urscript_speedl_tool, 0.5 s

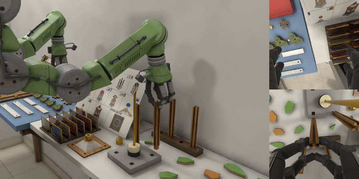R 98 340 917, 15 98 12, -62 0 79, 10, tips 19 -12 145, 18 13 145, -18 5 143, -18 -5 143. L -362 338 1310, 0 100 0, 47 0 -88, 126, tips 18 74 147, 18 -74 147, -18 -74 147, -18 74 147. Base. Camera 561, 0 30 95, 100 -1 0

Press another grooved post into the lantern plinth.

speedl(in_tool([0.040, -0.003, 0.012, 0.00, 0.00, 0.01]), a=5) # right
rq_move(255) # right
set_thumb([0.000, 0.000, 0.000]) # right
set_index([0.000, 0.000, 0.000]) # right
set_middle([0.000, 0.000, 0.000]) # right
set_ring([0.000, 0.000, 0.000]) # right
speedl(in_tool([0.001, 0.000, 0.000, 0.00, 0.00, 0.00]), a=5) # left
rq_move(0) # left
set_thumb([0.000, 0.000, 0.000]) # left
set_index([0.000, 0.000, 0.000]) # left
set_middle([0.000, 0.000, 0.000]) # left
set_ring([0.000, 0.000, 0.000]) # left
set_base([0.000, 0.000, 0.000])
